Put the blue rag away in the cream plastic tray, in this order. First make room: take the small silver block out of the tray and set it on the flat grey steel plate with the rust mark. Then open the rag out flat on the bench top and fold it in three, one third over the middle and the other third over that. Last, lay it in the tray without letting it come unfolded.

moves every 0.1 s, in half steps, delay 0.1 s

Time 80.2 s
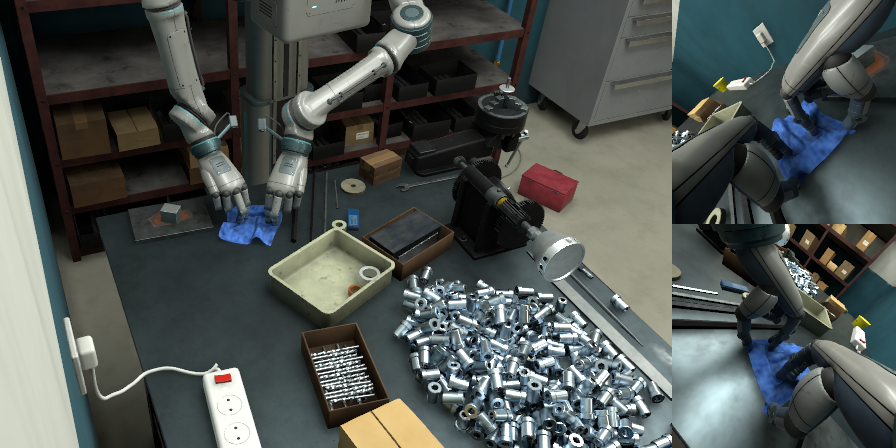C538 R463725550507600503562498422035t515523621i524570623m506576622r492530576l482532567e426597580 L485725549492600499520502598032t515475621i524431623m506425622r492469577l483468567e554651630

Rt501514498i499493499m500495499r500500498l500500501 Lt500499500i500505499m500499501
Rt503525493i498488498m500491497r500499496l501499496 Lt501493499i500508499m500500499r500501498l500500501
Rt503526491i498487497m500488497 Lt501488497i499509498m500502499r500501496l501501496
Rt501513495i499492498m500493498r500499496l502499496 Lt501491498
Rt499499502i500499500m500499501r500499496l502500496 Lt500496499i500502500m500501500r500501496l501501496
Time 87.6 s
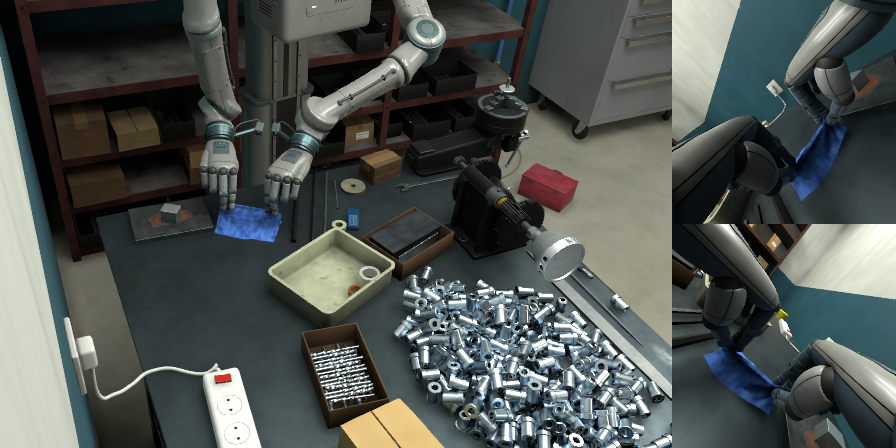C538 R460718545502590457514457411000t517542622i523556622m506551624r492528564l483531556e446604570 L484718543486591460538542582000t515460623i524448620m506449624r492472565l483469557e563663638

R496492496470500504500 L502492494468498504500r500499498
R498494496476502502500 L502496496476498502500
L502500498
R498500500496500500500 L502500498496500500500
L500500498
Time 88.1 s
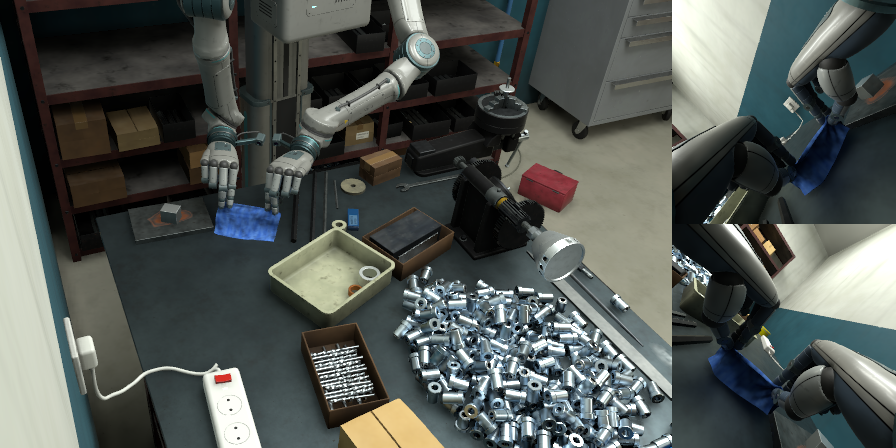C538 R459716544499578438515438423000t517542622i523556622m506551624r492528564l483531556e451614566 L485716541484579441536561571000t515460623i524448620m506449624r492471564l483469557e562675646

hold
L500500500
hold
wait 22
R502506514 L502506514e506514516
R504512528e504526496 L506510528
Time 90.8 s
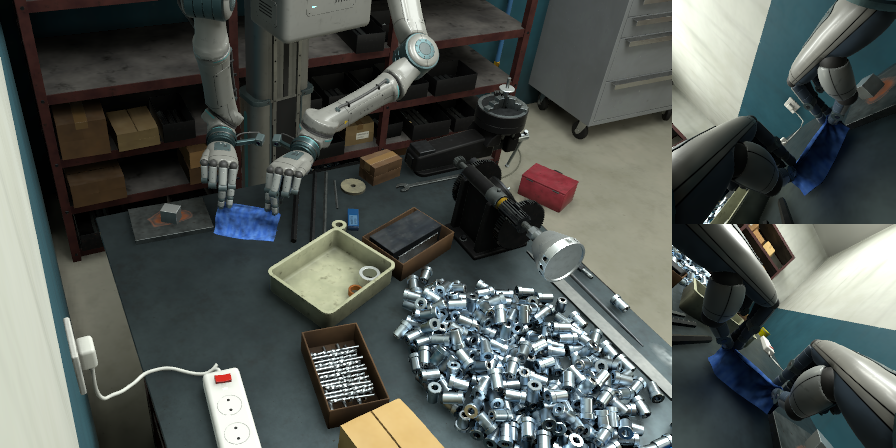C538 R459716544500578437515438423000t517542622i523556622m506551624r492528564l483531556e452615566 L485716541484579440536561571000t515460623i524448620m506449624r492471564l483469557e562677648

R504514536 L506514536
R502514538 L504516538
R502516536504500500500 L502518538502500500500
R502516536508500500500 L502516536508500500500
R504516536512500498500 L504516534514500498500
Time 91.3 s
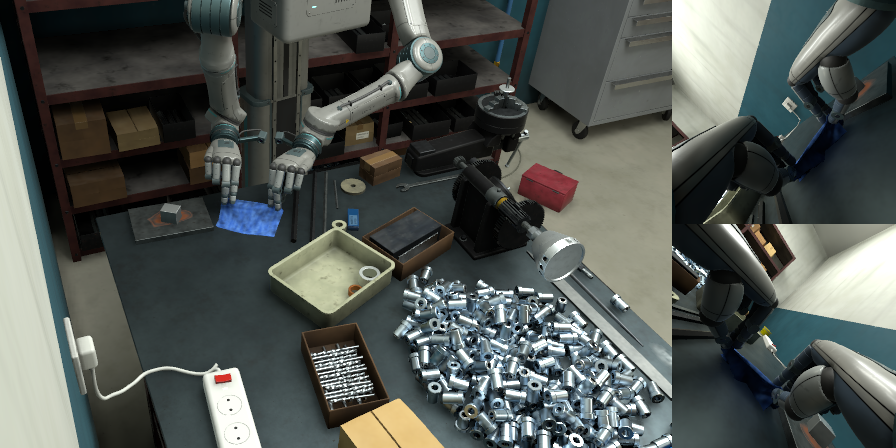C538 R460720553500579438515439422000t517542622i523556622m506551624r492528564l483531556e454622565 L485720550484579441536561571000t515460623i524448620m506449624r492471564l483469557e566680653

R504514532518500498500 L504516532518500496500
R502512526522500496500 L504514526520500496500
R502510520520500496500 L502510520520502496500
R502506512514500498500 L502506512514502498500
L500502504506500500500
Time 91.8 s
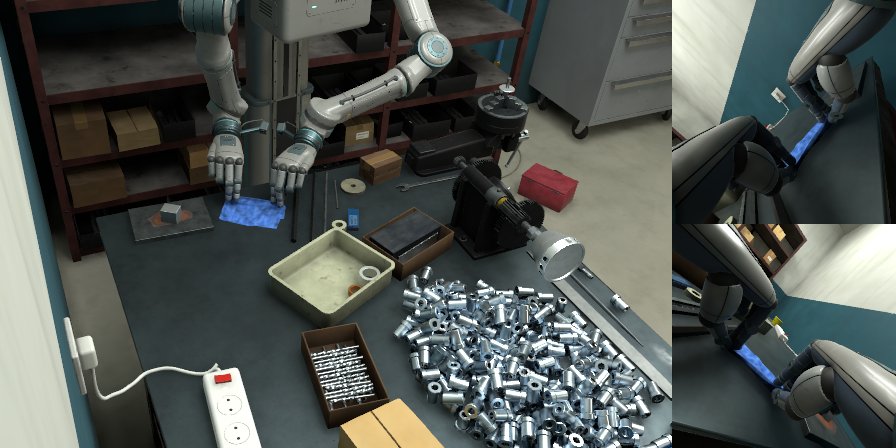C538 R461724561502587451514452414000t517542622i523556622m506551624r492528564l483531556e451621566 L486724558486587454537548579000t515460623i524448620m506449624r492471564l483469557e571675650

hold
hold
Rt499509496i500499500m500494497r500501500l500500502 Lt501488495i499503499m499505497r499500500l500500502
Rt499502498i500502500m500501498r500501505l501500506 Lt500496497i500498500m500499498r499500506l501501505
Rt498494500i501505501m500509499r500502512l500500511 Lt500504499i500492502m500489501r500499506l500500509
Rt498491500i501505501m500511499l500501509 Lt500508500i500490503m500489500r500498511l500498512
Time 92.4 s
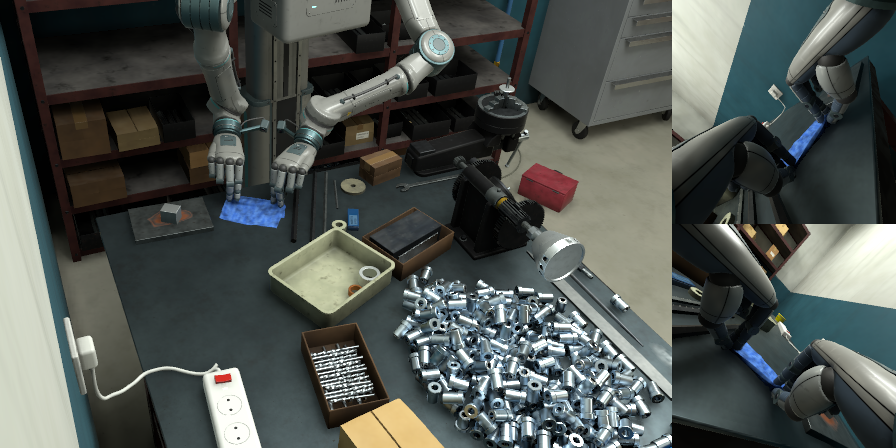C538 R461724561502589453514454412000t517542621i523558622m506552623r492529568l483531560e450619566 L486724559486589456537546581000t516459622i524447621m506448623r492471568l483470560e571674650

Rt498490501m500510500r499502505l500501505 Lm500491500
Rt499495500m500504500r500501503l500501502 Lm500497499r499498505
Rt500499500l500501502
Rr500500502l500501504
Lt499502500l500500501
Lt499503500
hold
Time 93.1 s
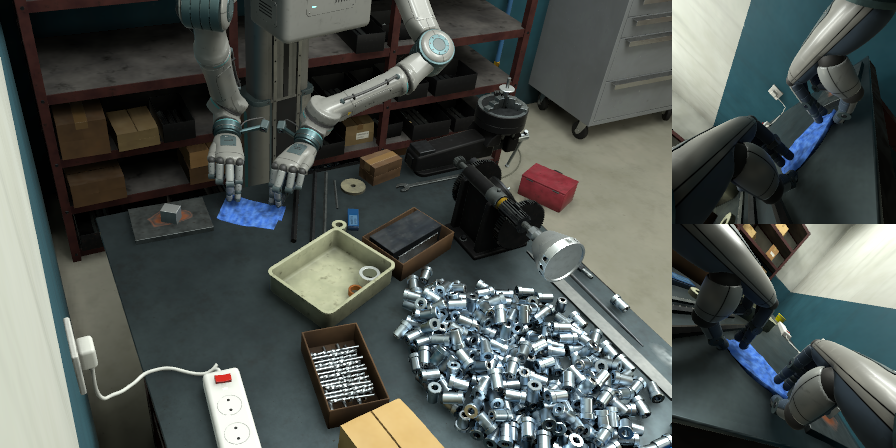C538 R461724561502588453514454412014t515533622i524562623m506562622r491531579l482533570e450619566 L486724559486589456537546580014t515466622i524438623m506438623r491468578l482468570e571674649

Rl500500501
hold
R500494496506500498500t500491500i500510500m500508500 L502492500508500498500t500512500i500491500m500492500e504488492
R500482490518500496500i500510500 L502480504520500496500t500514500i500491500
R500472478530500496500t500493500i500507500 L500472502530500496500t500510500i500493500
R496470462536500494500i500501499 L498470492536500494500t500501500
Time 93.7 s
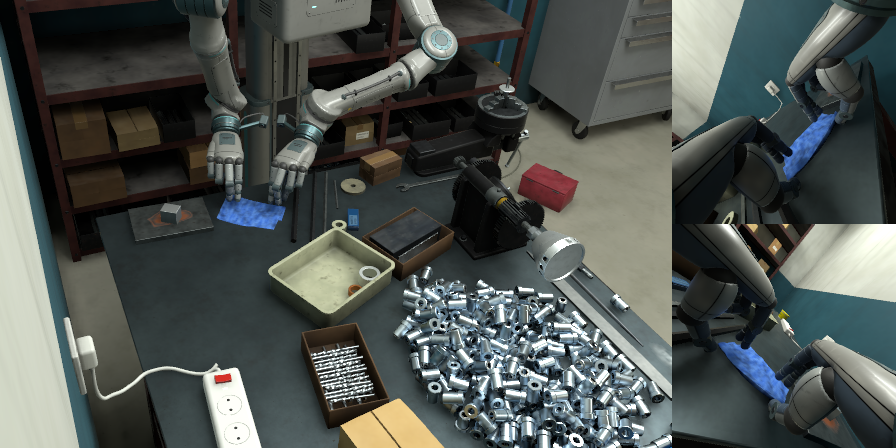C538 R461721560503592461514461409029t515526622i524570623m506569622r491531579l482532570e448613567 L487722559487593464538538585032t515478622i524430624m506431623r491468578l482468570e572670647

R496472464538500494500 L496474480536500494500t500497500i500500499
R500476480538500494500 L492476468536500494500
R500482488532500496500 L492482460534500494500
R498492478526500496500 L492490452526500496500
R496498476518498498500 L492496460518500500500
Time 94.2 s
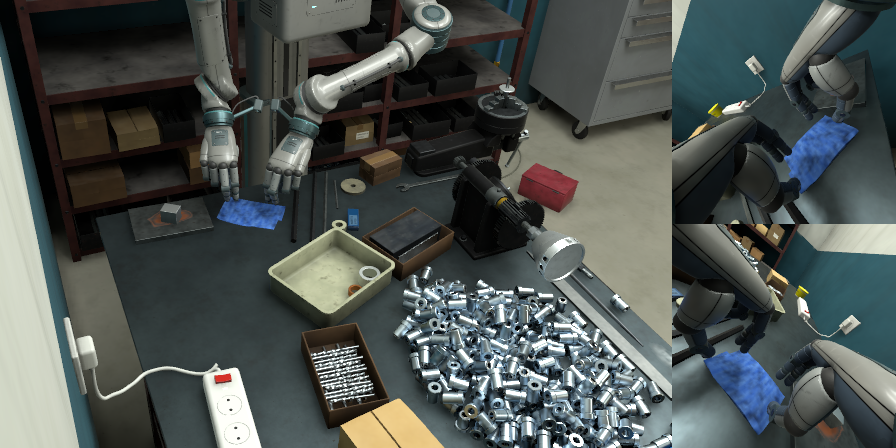C538 R460715554507599492512491401031t515524622i524570623m506570622r491531579l482532570e446587579 L485716553492600495539507592031t515476622i523430623m506430623r491468578l482468570e565652633

hold
R500500498
R502500502500500500500 L502500502
hold
R498510504500502500500t500503500i500501500 L498510500500502500500t500498500m500501500r500501500
